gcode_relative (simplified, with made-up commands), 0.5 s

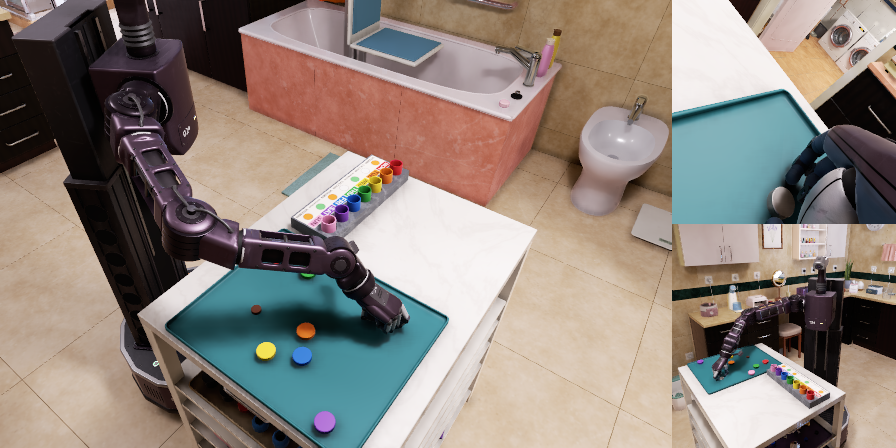R 610 -387 5, 0 0 -100, 98 -21 0, 18, tips 13 18 91, 14 61 91, 5 37 62, -8 34 55, -18 33 50. Base. Camera 559 -996 823, -6 74 -67, 100 9 1

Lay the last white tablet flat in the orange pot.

G91 G1 X0.0 Y0.0 Z-1.0 A0.0 B0.0 C0.0 S8.1
M100 (thumb) -0.1 1.9 0.1
M100 (index) 0.4 -5.5 0.4
